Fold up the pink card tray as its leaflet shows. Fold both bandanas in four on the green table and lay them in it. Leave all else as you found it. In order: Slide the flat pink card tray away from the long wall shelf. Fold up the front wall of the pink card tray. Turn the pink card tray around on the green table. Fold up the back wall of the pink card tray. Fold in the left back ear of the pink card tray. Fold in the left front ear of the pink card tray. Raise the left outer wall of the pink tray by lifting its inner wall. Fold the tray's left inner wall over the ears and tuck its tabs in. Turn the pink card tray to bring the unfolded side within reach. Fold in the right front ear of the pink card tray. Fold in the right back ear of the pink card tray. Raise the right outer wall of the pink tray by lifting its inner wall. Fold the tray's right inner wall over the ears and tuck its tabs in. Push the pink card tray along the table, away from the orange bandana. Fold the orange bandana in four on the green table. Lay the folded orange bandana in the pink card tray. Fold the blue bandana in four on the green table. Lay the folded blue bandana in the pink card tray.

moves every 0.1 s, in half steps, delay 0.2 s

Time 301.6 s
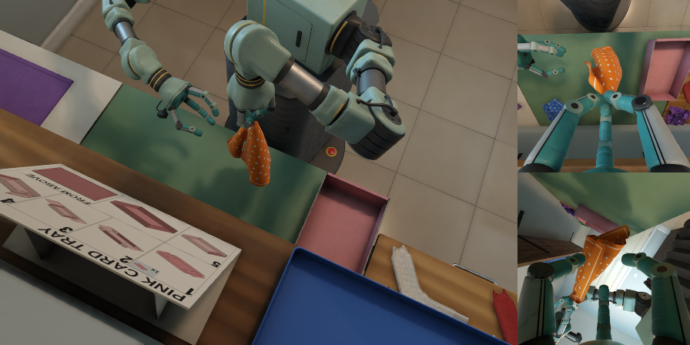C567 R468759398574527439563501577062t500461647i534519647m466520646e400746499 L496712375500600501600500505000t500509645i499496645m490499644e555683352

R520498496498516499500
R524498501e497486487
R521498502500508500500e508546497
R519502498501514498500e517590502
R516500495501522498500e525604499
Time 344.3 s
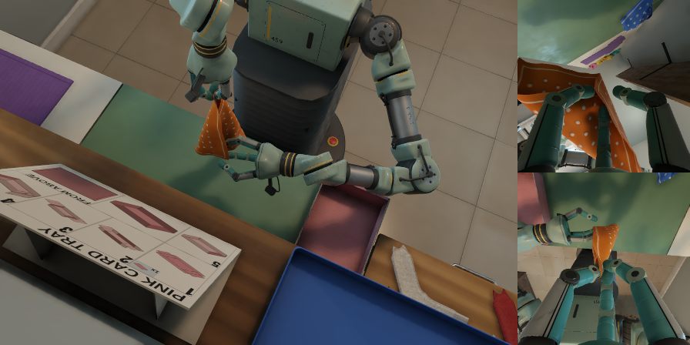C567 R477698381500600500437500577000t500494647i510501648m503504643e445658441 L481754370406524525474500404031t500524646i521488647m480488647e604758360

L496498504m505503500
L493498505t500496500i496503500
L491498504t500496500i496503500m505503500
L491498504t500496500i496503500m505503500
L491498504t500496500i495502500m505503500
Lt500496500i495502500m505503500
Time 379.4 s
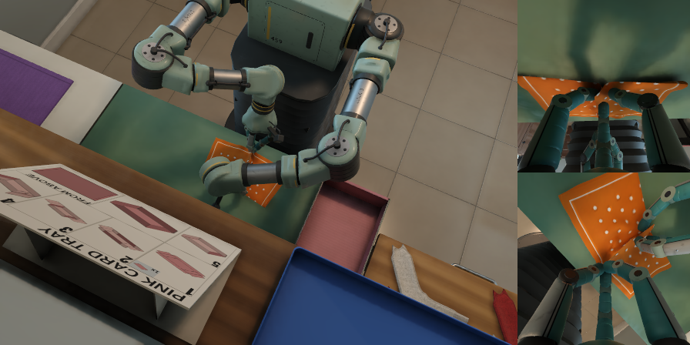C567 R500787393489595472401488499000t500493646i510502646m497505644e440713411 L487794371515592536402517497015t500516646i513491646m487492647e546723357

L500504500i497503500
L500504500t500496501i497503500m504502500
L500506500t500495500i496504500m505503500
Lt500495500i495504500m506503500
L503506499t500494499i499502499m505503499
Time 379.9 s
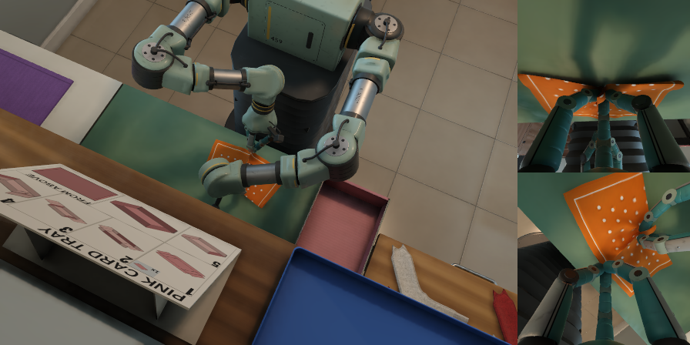C567 R500787393489595472401488499000t500493646i510502646m497505644e440713411 L487794370515592536402518497006t500510647i510493647m491495648e546723357

Lt500489494i487510491m515509490
Lt500479487i475517481m527515479
Lt500472481i467521471m535520469
hold
Li468521473
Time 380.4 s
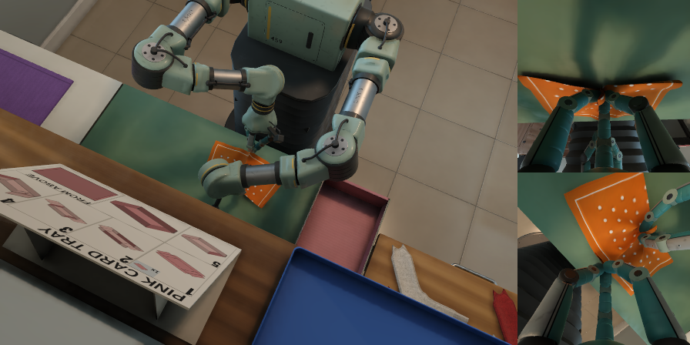C567 R500787393489595472401488499000t500493646i510502646m497505644e440713411 L487794370516592536402518497002t500508647i508493647m493497648e545723357

Lt500475483m533516472
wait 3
L504506502500500500500
R498498499497500501500t500499499i497502499m496499500 L502506501505500498500
R496498496497498501500t500485501i509508501m484505502 L502504501510500494500
R490498488496496503500t500475500i520515501m472512502 L502502501513500491500
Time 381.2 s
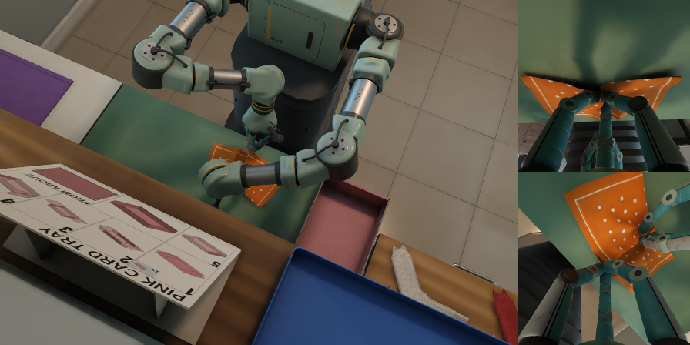C567 R500787393489595472401488499000t500493646i510502646m497505644e440713411 L487794370516592536402518497000t500507647i506492647m492500647e545723357

R488496483t500473500i523515501m473514502 L500500500515500492500
R487496482498496504500t500481499 L500498500517500493500
R487496482498496504500m491505500 L503496499517500493500
R489496486496496503500m497502500 L503496499516500490500
R492496489497496501500 L502496501515500492500t500477484i473520476m531513475
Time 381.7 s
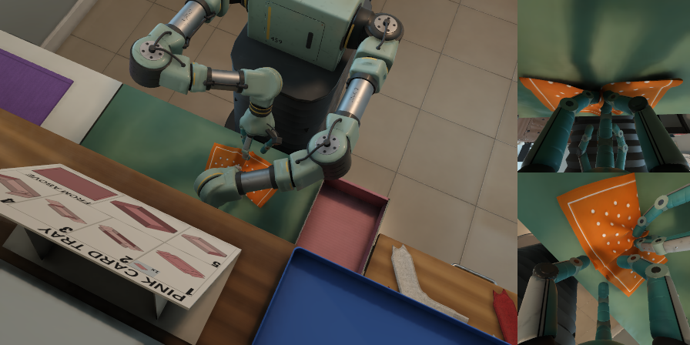C567 R498786390488594470401486498053t500466646i529517647m469517647e438712412 L486794370520587545403523500000t500507647i506492647m492500647e541725359

R496500494497498501500m501500500 Lt500482489i479516484m525509483
R499504497496498503500 Lt500487493i485513490m519506489
R500510500t500501501 L501498503
R500514500496500503500
R499518497495500502500
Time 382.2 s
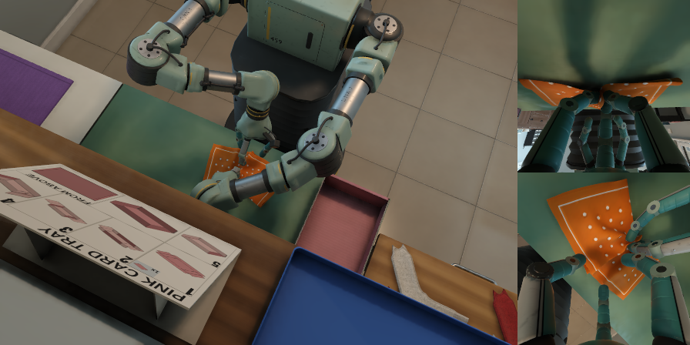C567 R496787388487594467401485495060t500462646i533519647m467519647e437711412 L486794369524581554404527502000t500507647i506492647m492500647e537727361

R499518497
R500514500495500502500
R500508500
R502504501
hold
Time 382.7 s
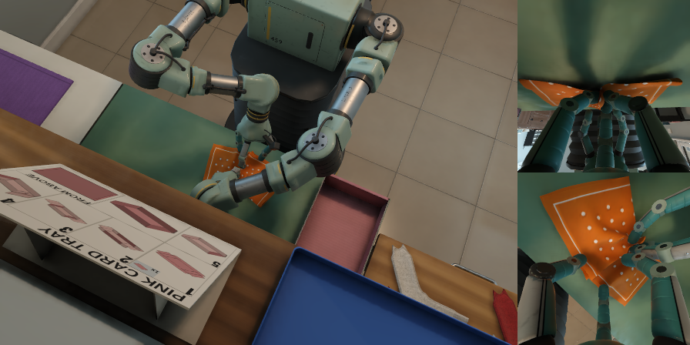C567 R496791387486592464402483496059t500463647i533519647m467519647e438714411 L486794369524581554404527502001t500507647i506492647m492500647e536727361

hold
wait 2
R499500502
R499502502
R501504503
R502506501
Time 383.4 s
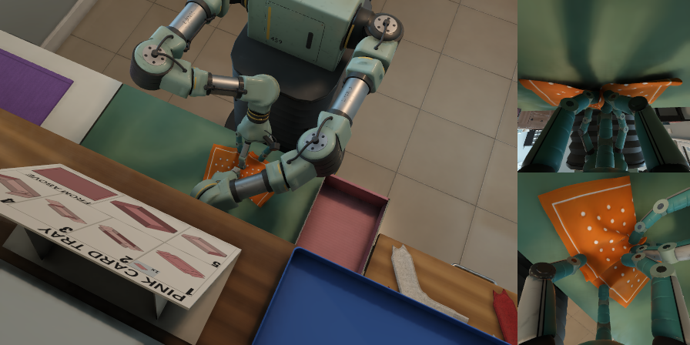C567 R496792387485592463402483496059t500463647i533519647m467519647e439714411 L486794369524581554404527502001t500507647i506492647m492500647e536727361

R502506501
R502506501
R502506501m500499500
hold
hold
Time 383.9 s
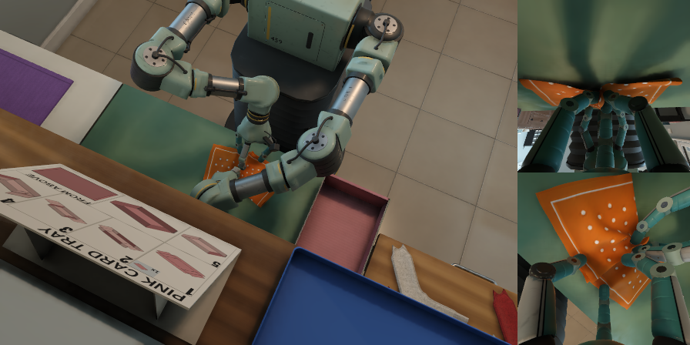C567 R496793387485592464402483496058t500463647i533519647m469519646e439715411 L486794369524581554404527502001t500507647i506492647m492500647e536727361

Rm498498501
Rt500499500
hold
Rm497498502
Rm496498502
Rt500499500
Rt500504500i496498500m501496501
R501504503t500505500i495497500m503496501
Rt500505500m503496500
R503504504497500496500t500505500i495497500m503496500
R502504505t500505500i495497500m503496500
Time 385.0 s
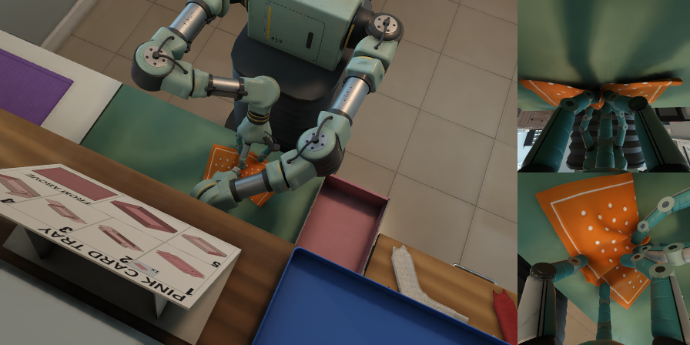C567 R496793387485592464402482496052t500466647i530517647m472518646e439715411 L486794369524581554404527502001t500507647i506492647m492500647e536727361

R502504505498500499500t500505500i495497500
R502504505t500505500i495497500m502497501
R502502505t500505500i495497500m502497501
R502504505t500505500i495497500m502497501
R502504505t500505500i495497500m502497501
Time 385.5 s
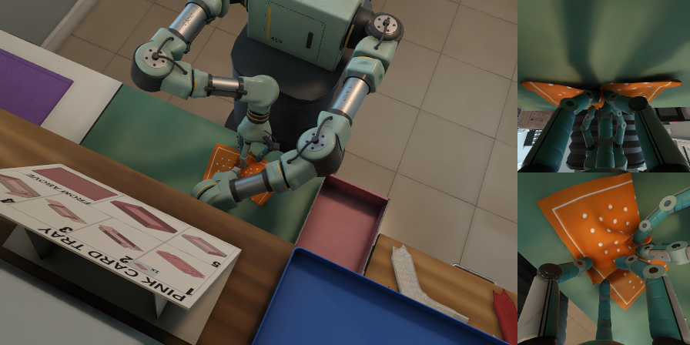C567 R496794387486592463401483496035t500474646i523513647m479514646e439716411 L486794369524581554404527502001t500507647i506492647m492500647e536727361

R504504506t500505500i495497499m502497500
Ri495497500m502497501
R502504505t500504501i495497500m502497501
R502504505t500504501m502497501
R501504507t500504501i495497500m502497501
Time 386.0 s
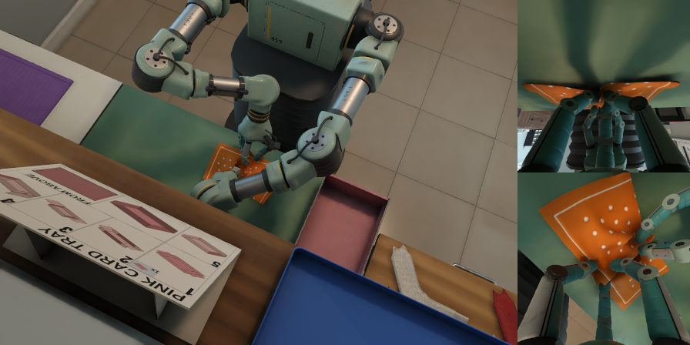C567 R496794388486592463401483496022t500481646i516509647m485511646e439716410 L486794369524581554404527502001t500507647i506492647m492500647e536727361

Rt500505500i495497499m503496500
R499504506t500505500i495497499m503496500
R501506507t500505500i495497499m503496500
Rt500505500i495498500m503497500
R501504507t500505500i495498500m503496500
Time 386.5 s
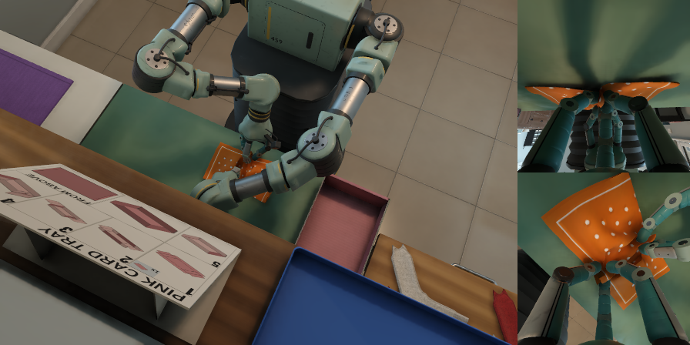C567 R497794389486592462401484496008t500489647i511506647m490507646e440716410 L486794369524581554404527502001t500507647i506492647m492501647e536727361

R501504507t500505500i493497499m499498500
Rt500506500i492496499
R501506507t500505497i490496495m505493496
Rt500515491i478488485m519486488
R499506506t500524484i468482473m530480477
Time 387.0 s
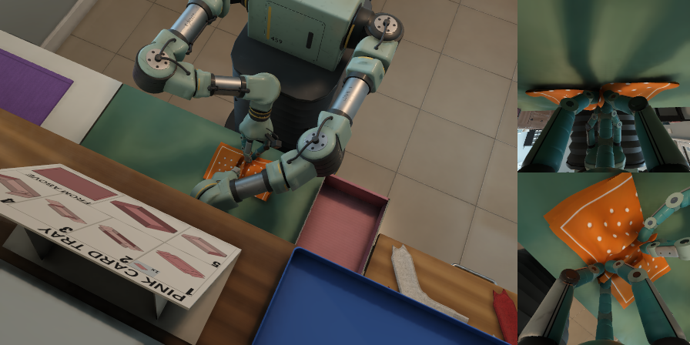C567 R497794389486592462401483496005t500493648i510505649m491509647e440716410 L486794369524581554404527502001t500507647i506492647m492501647e536727361

Rt500527482i464480469m532478473
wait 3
R499506506
hold
hold
R498498504 L501492503
R497488501504500500500 L501486503497500501500
R497480501 L503480504495500502500
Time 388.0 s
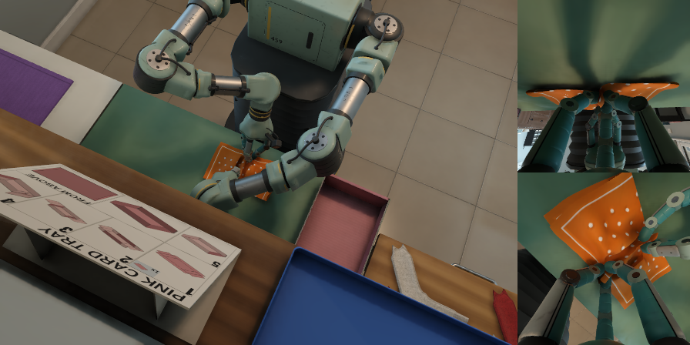C567 R497794389486591462401483496002t500494647i509504648m492508647e440717410 L486794369524581554404527502001t500507647i506492647m492501647e536727361

R499476502504500497500i465481470 L503478504494500504500
R501472503504500497500t500521487i471484478m525482481 L503474504494500504500
R501470503t500515491i478488485m518486488 L503470504491500504500
R502466501503500499500t500513493i480489487m516487490 L503468504491500504500
R502466501503500499500 L503466504491500504500
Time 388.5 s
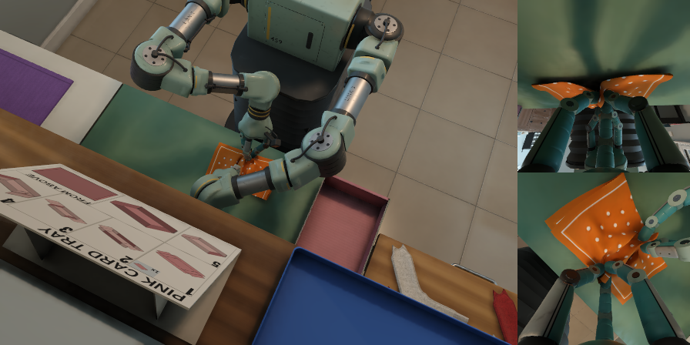C567 R497791389487593464401485496002t500494647i509504648m492508647e439714411 L486790370523583551403526501001t500507647i506492647m492501647e539724360

R501466503505500498500 L503464504491500504500
R499466502 L503464504491500504500
R499466502 L503466504491500504500
R502470501503500499500 L503470504492500503500
R502474501 L501474503494500504500
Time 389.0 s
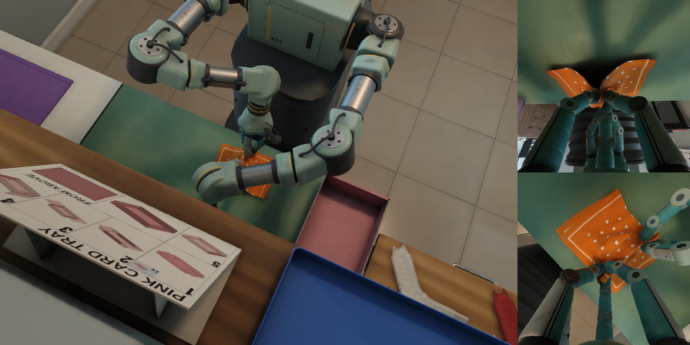C567 R497784389488594467401486495002t500493647i509504649m492508647e437709413 L487783370520587545402522499001t500507647i506492647m492501647e543717358

R502478501503500499500 L501478503495500502500
hold
hold
hold
hold
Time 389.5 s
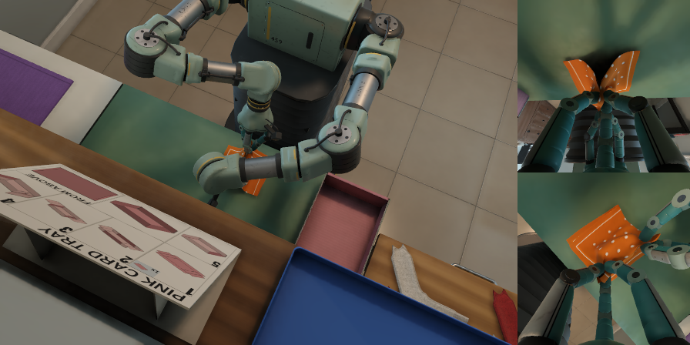C567 R497778389489594469401486495002t500493647i509504649m492508647e437705414 L487778370518590540402520498001t500507647i506492647m492501647e545713358

R501490503 L502488501499500502500
R501482503 L502480501
R501472503 L502472501496500503500
R501468503 L501468503495500502500
R501464503 L501464503494500504500
R501462503 L501460503494500504500
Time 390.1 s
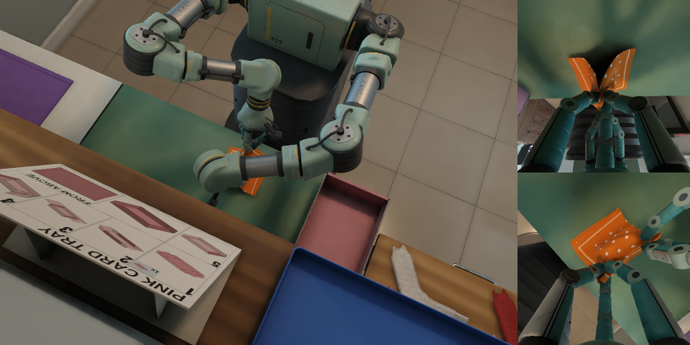C567 R497776389489594469401486495002t500493647i509504649m492508647e437704415 L487776370517590540402519498001t500507647i506492647m492501647e546711358

R501460503 L502460501495500502500
R501462503 L502462501495500502500
R501464503 L499466502495500502500
R501468503i480490487 L499470502
R501476503 L499474502496500503500
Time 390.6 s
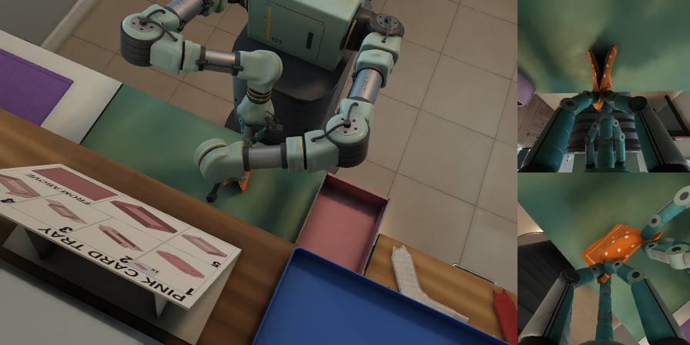C567 R497768389489594469401486495002t500493647i509504649m492508647e436698417 L487768369515592535402517497001t500507647i506492647m492501647e547705358

R501482503 L502480501
R501488503 L502488501
Lt500486492i484514488m521507487
Lt500487493i485513489m519506489
hold
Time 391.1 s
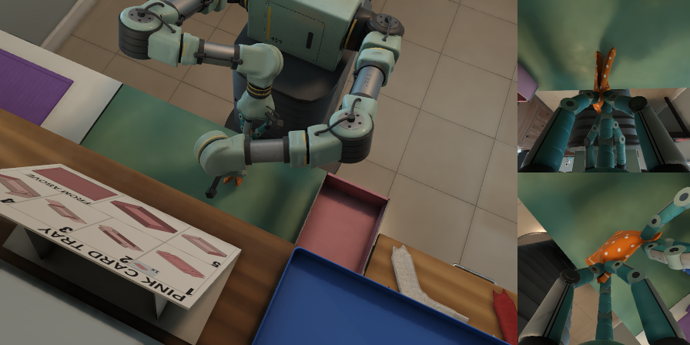C567 R497763389489594469401486495002t500493647i509504649m492508647e436694418 L486763369514593533401516497001t500507647i506492647m492501647e548702359

hold
hold
hold
hold
hold
